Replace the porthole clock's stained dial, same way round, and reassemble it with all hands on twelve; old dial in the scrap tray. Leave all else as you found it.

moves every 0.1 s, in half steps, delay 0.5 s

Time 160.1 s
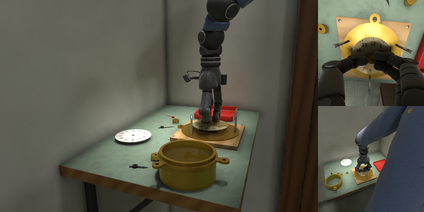C513 R537559434500600500529500596012t500482658i515515660m485518661e621404399

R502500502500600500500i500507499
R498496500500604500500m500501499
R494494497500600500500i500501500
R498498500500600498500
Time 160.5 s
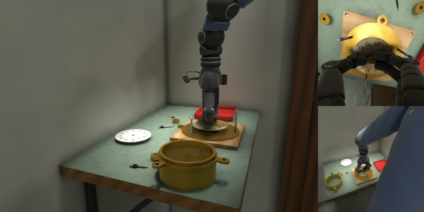C513 R537560433500600500529500596019t500479658i515518660m485521661e627409406

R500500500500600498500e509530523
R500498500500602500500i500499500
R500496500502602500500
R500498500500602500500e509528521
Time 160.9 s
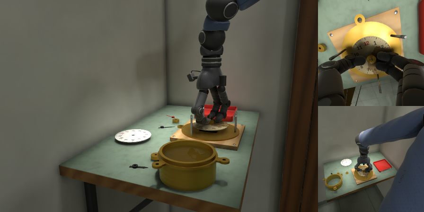C513 R537560433499600500584501554027t500475658i515525660m485523660e635420416

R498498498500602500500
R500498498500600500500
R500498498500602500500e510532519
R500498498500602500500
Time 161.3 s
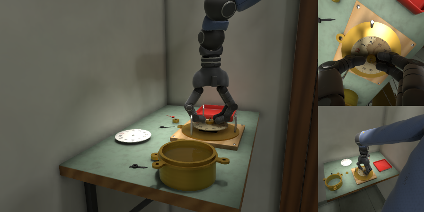C513 R538560434500600500597500475026t500475658i515524660m485524660e638426420

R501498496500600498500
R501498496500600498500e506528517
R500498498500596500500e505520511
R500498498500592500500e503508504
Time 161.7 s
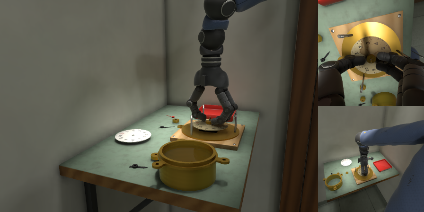C513 R538560434500600500562500422026t500475658i515524660m485524660e640431424

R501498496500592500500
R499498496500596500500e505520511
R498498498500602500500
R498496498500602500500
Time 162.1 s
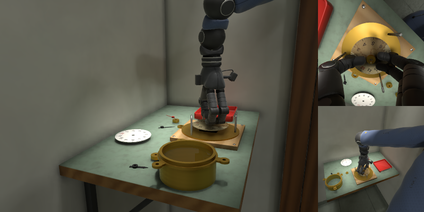C513 R538560434500600500486500401026t500475658i515524660m485524660e642436427

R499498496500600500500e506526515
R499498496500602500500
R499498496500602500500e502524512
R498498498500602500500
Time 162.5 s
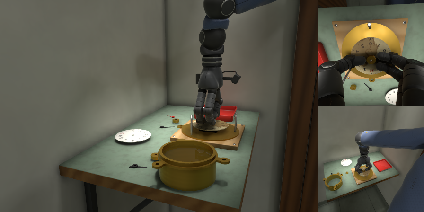C513 R538560434500600500426500433026t500475658i515524660m485524660e643439428

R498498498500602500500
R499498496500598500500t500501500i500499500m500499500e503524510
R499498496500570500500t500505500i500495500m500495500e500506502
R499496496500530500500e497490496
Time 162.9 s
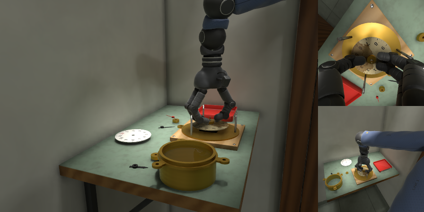C513 R538560433500600500400500491026t500475658i515524660m485524660e644444431

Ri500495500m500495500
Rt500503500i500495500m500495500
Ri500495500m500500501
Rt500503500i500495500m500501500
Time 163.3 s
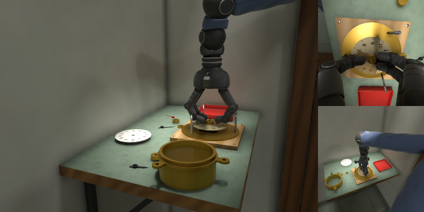C513 R538560433500600500419500558025t500476658i515523660m485523660e644448433

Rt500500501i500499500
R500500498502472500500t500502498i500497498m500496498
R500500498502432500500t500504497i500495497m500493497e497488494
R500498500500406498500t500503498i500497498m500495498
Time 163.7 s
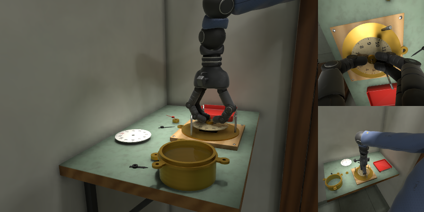C513 R538560433500600500423500563014t500481658i515516660m485518661e644446432

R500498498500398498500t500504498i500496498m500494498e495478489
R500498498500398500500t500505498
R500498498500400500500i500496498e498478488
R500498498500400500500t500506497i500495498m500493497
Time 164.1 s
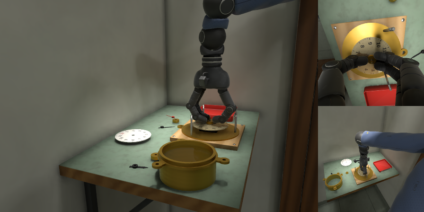C513 R538560433500600500411500545013t500481658i515516660m485519660e644445431

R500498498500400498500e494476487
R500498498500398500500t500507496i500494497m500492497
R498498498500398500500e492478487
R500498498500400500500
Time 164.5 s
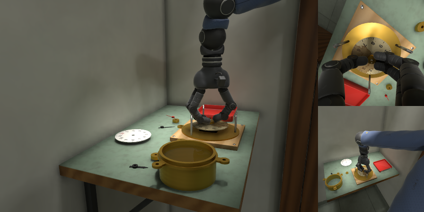C513 R538560434500600500404500473013t500481658i515515660m485519660e643440429

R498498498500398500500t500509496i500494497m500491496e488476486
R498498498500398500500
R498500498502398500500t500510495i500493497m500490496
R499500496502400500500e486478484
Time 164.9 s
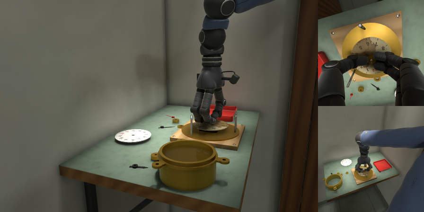C513 R538560434500600500446500416013t500481658i515515660m485518660e642434426

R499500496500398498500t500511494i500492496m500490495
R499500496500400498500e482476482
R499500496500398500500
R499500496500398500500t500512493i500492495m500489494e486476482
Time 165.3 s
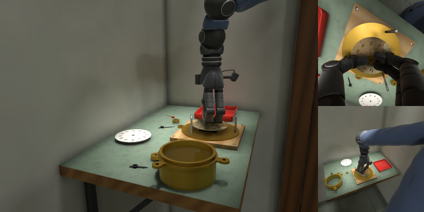C513 R538560434500600500517500401013t500481658i515515660m485518660e640429423

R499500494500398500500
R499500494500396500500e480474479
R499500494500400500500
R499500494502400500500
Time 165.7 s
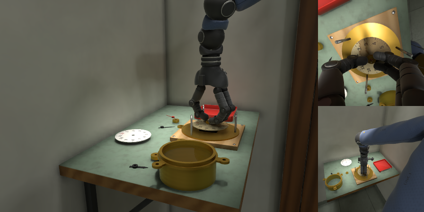C513 R538559434500600500579500438013t500481659i515514660m485518661e637423418

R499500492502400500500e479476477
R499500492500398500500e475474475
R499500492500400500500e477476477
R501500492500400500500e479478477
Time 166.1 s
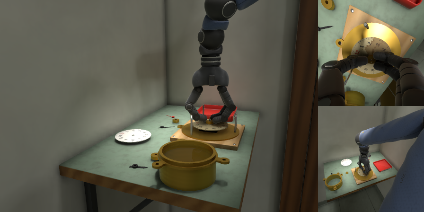C513 R537559434500600500600500507013t500481659i515514660m485518661e633417414

R501500492500400500500t500511494i500492496m500489495e479480477
R501500494500428500500t500505498i500496498m500495498e489492491
R501500494500468500500t500499500i500501500m500500501e503508508
Rt500498500i500502500m500502500e512518520
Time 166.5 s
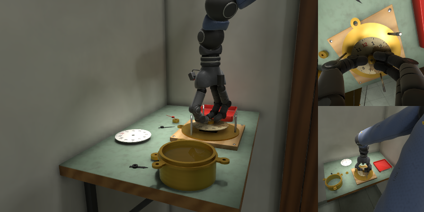C513 R537559434500600500569500572013t500481658i515515660m485518660e629411408

Rt500496500i500503500m500503500e513524524
R501500496500528500500t500495500i500504500m500504500e530548546
R500500498500566500500t500495500i500508500m500504500
R502500500500592500500t500497500i500508500
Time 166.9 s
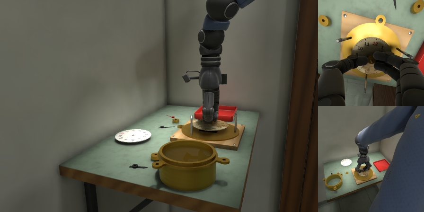C513 R537559434500600500525500597013t500481658i515515660m485519661e627408405

R498496500500602500500
R498496498500602500500i500501500m500500499
R498498500500602500500
R498500500500600498500
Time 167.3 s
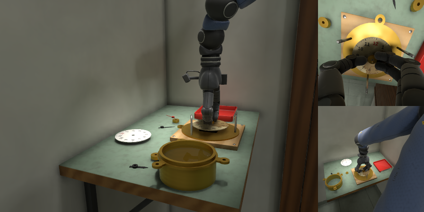C513 R537560433500600500545500590022t500476658i515520660m485522661e632415412

R500498500500602498500e507530521
R500498498500600500500
R500496498502600500500
R500498500500600500500e508528519
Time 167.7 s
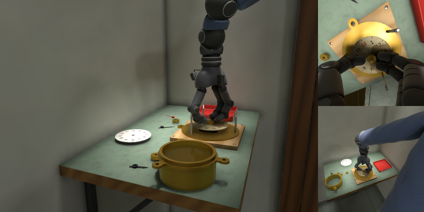C513 R537560434500600500593501536027t500475658i515524660m485523660e636423418

R498498500500602500500
R500498498500602500500
R502498498500600498500e508530519
R500498498500596500500
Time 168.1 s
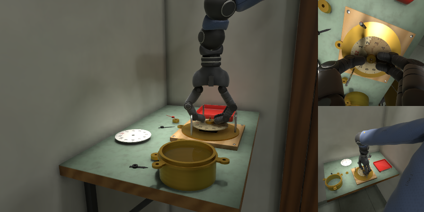C513 R538560434500600500594500465026t500475658i515524660m485523660e639429422

R499498496500592500500e504522513
R501498496500590500500e501508504
R500496498500594500500
R500496498500600500500e505520511
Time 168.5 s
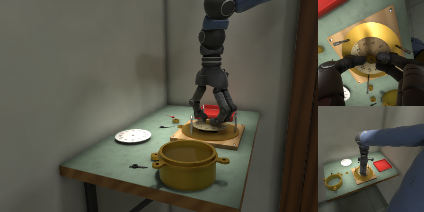C513 R538559434500600500537500407026t500475658i515524660m485523660e641434425

R500500498500602500500
R499498496500602500500
R499498496500602500500e504526515
R499498496500600500500
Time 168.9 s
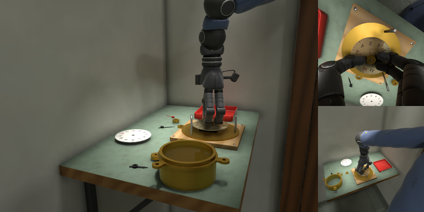C513 R538559434500600500479500402026t500475658i515524660m485523660e642437427

R499498496500600500500e502524512
R500498498500600500500
R498496498500602500500e503524510
R499498496500602500500
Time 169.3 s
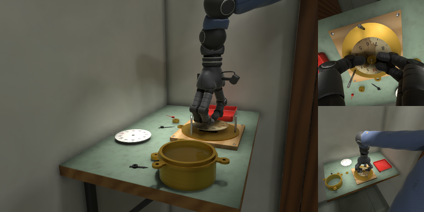C513 R538560434500600500418500442026t500475658i515524660m485523660e644442430

R497498496500602500500e503524510
R498498498500588500500t500505500i500495500m500495500
R498498498500548500500e500500500
Rt500505500i500495500m500495500
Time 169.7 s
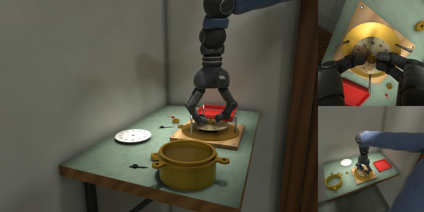C513 R538560434500600500401500511026t500475658i515524660m485523660e644446432

Rt500503500i500495500m500495500e499488496
Rt500503500i500495500m500495500
Rt500503500i500495500m500501500
Rt500499500i500495500m500501499
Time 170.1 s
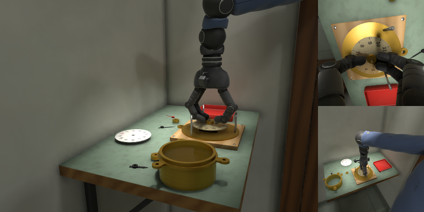C513 R538560434500600500423500564018t500479658i515520660m485519660e644449433

R500498498500486500500t500502498i500497498m500496498
R500500498500448500500t500507496i500494496m500492497
R500498498500414500500t500511493i500491494m500489495e499486492
R500498498500402500500t500511494
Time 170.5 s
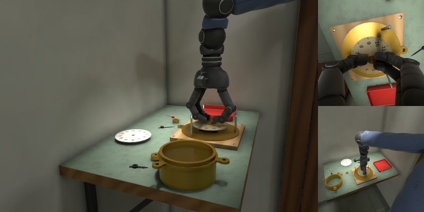C513 R538559433500600500423500563013t500481659i515516660m485517661e644447432

R500498498500398498500i500490495e495478489
R500498498500400498500
R500498498500398500500t500511494e495478489
R500498498500398500500
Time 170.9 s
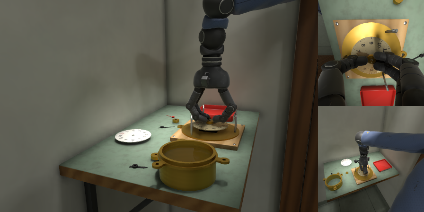C513 R538560433500600500406500535013t500481658i515516660m485517660e644445431

R500498498500398500500e496478487
R499500496500398500500
R499500496500398500500e494478487
R499500496500398500500
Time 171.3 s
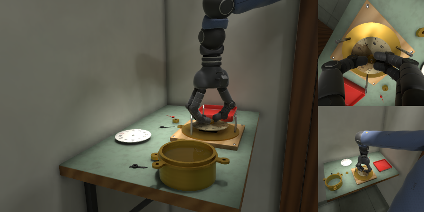C513 R538559434500600500407500464013t500481658i515516661m485517660e643440429

R499498496502398500500e490476487
R499500496500398500500
R499500496500400500500e488478486
R499500496500400500500
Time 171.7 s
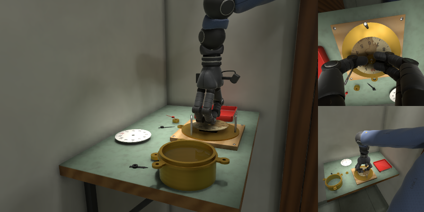C513 R538559434500600500456500410013t500481658i515515661m485517660e642435426

R499500496500400500500e486476484
R499500494500398498500
R499500494500396498500
R499500494500400500500e486478482
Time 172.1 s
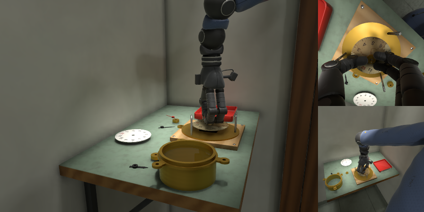C513 R538559434500600500528500404013t500481658i515515661m485517660e640430423

R499500494500400500500
R499500494500398500500
R499500494500398500500e482476480
R499500492500398500500
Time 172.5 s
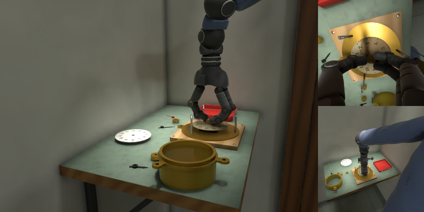C513 R537559434500600500589500455013t500481658i515515661m485517660e636424419

R499500492500398500500
R501500492500400500500e481476477
R501500492500400500500e477472475
R501500492502400500500e477476475
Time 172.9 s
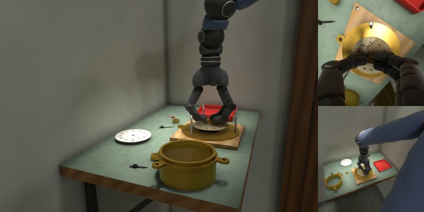C513 R537559434500600500598500518013t500481658i515515661m485517660e634418414

R501500492500414500500t500507496i500494497m500493497e484486484
R501500494500454500500t500501500i500499500m500498500e496502501
R501500494500484500500t500498500i500501500m500501500e506516517
Rt500497500i500502500m500502500e511522522
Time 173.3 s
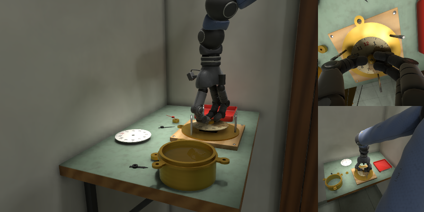C513 R537559434500600500561500579013t500481658i515515661m485517660e630412409

R501500496500516500500t500495500i500504500m500504500
R499500496500554500500t500494500i500508500m500506500
R498498498500586500500t500497500i500508499m500504500
R498498500500600500500i500504499
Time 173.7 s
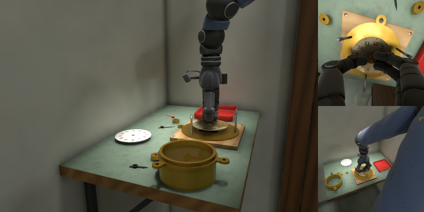C513 R537559434500600500525500597013t500481658i515516661m485517660e629410407

R498498500500602500500m500501500
R498498500500602500500i500499500
R498496500500600500500e511530524
R498498500500600498500
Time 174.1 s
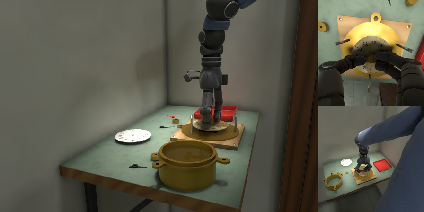C513 R537559433500600500556500583025t500475658i515523661m485523660e632415412

R498498498500600498500
R500498498500604500500e513532522
R502498498500604500500
R500498498500602500500
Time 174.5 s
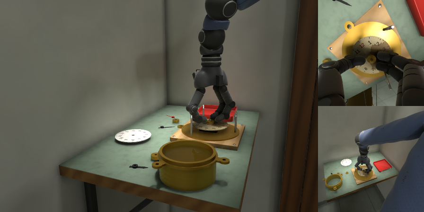C513 R537559434500600500597500524026t500475659i515524660m485523660e636422417

R500498498500602500500e509530521
R500498500500602500500
R500496498500600500500
R501500496500602498500e506530517
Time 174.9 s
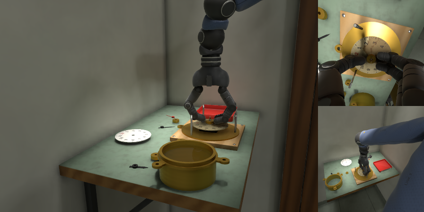C513 R538559434500600500583500445026t500475659i515524660m485524660e638427421

R500498498500600498500
R500498498500592500500e503514508
R500498498500590500500e503506504
R501496496500594500500
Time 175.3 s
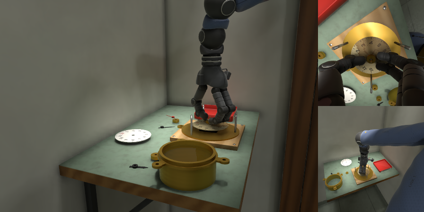C513 R538559434499600500534500406026t500475659i515524660m485524660e641433425

R499498496500598500500e504524513
R500498498500600500500
R499498496500600500500
R499498496500600500500e504526513
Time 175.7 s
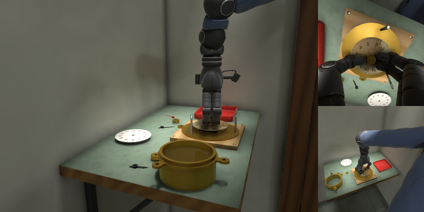C513 R538559434500600500466500406026t500475659i515524660m485524660e642436427

R499498496500602500500
R499498496500602500500
R498498498500600500500e502524512
R498498498500600500500
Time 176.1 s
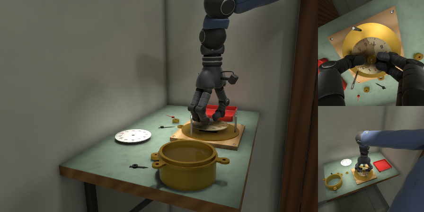C513 R538559434500600500412500452026t500475659i515524660m485524660e644441429

R499496496500596500500t500504500i500496500m500496500e499518508
R499498496500560500500t500505500i500495500m500495500
Ri500495500m500495500e497490496
Rt500503500i500495500m500495500
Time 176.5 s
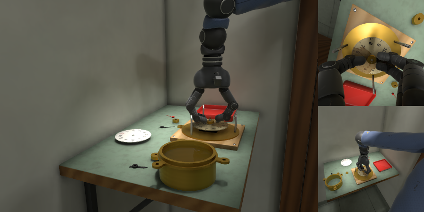C513 R538560433500600500403500523026t500475659i515524660m485524660e644446432

Rt500503500i500495500m500495500
Rt500503500i500495500m500499500
Rt500503500i500500499m500500499
R500500498500492500500t500501498i500497498m500497498
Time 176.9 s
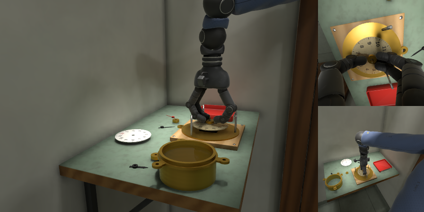C513 R538560433500600500423500564017t500479659i515519660m485519660e644447432

R500500498500460500500t500505496i500494496m500493496
R500498498500424498500t500507495i500491496m500490496e497486494
R500498498500402498500t500509495i500491496
R500498498500398500500m500490496e496478487
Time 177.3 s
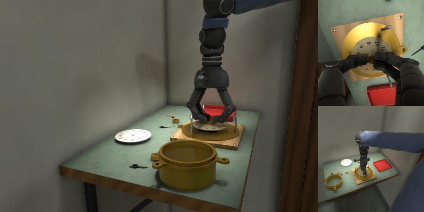C513 R538559433500600500423500564013t500482659i515517661m485518661e644446432

R500498498500398500500
R500498498500398500500e495478489
R500498498500398500500
R500498498500400500500e492478487
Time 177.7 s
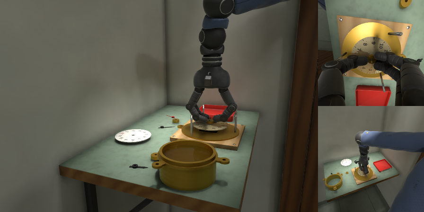C513 R538559434500600500403500523013t500481658i515517660m485518660e643443430

R501498496502398498500
R501498496502398498500
R501500496500398500500e492478487
R500500498500398500500
